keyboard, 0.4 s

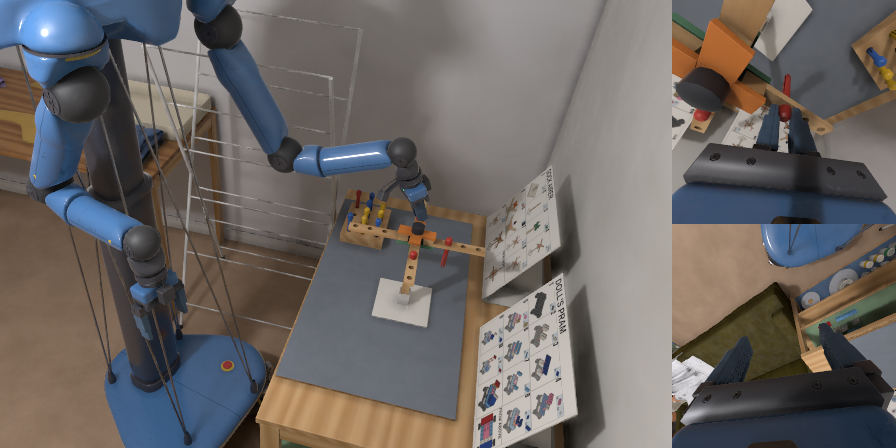R -327 1032 893, 11 99 -8, 58 0 81, 94. L 302 951 1250, 37 93 9, -29 3 96, 18. Base. Camera 2004, 4 63 78, 100 -7 0

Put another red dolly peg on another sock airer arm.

L> a1 r1 s2 x18
